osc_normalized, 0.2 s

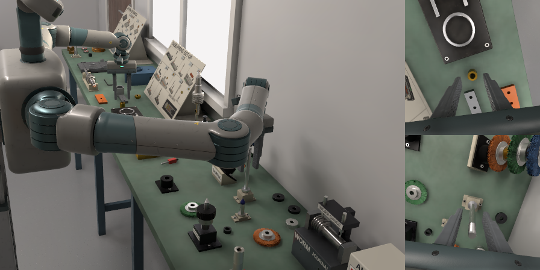R 665 -170 977, 0 0 -100, 100 9 0, 44. L 464 717 904, 0 0 -100, -99 17 0, 48. Base. Camera -14 -1385 1730, 35 83 -43, 93 -37 5

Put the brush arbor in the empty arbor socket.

[-0.004, -0.001, 0.002, 0.000, 0.000, 0.000, 0.93, 0.000, 0.000, 0.000, 0.000, 0.000, 0.000, 0.25, 0.000, 0.000, 0.000]
